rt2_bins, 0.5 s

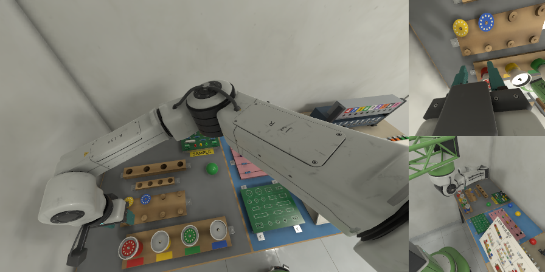R 721 317 99, 0 0 -100, -41 -91 0, 47. Base. Camera 506 153 616, 53 -35 -77, -55 -83 0

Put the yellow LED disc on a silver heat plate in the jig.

0 189 121 93 129 128 128 127 128 128 128
